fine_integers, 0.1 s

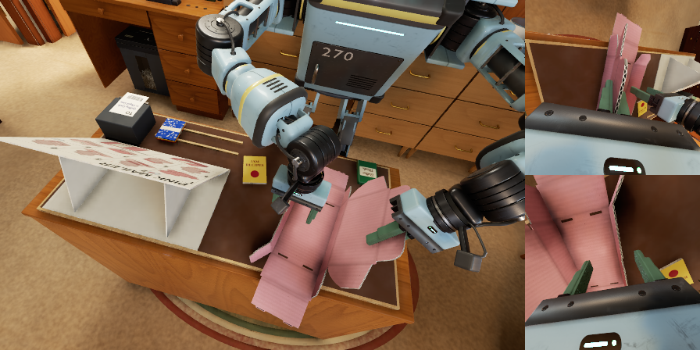R 595 -78 98, 3 1 -100, -17 -99 -1, 75. L 650 87 165, 18 -50 -85, -17 -86 48, 3. Base. Camera 894 -115 625, -58 -9 -81, -25 97 7
59469,-7801,9807,-31209,2677,-510,7499,65026,8654,16481,26026,-1605,2914,256,0,0,0

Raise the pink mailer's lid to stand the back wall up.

54974,-7364,10727,-30975,1906,-1601,10659,65222,8669,15587,26283,-1565,3007,47,4,8,3
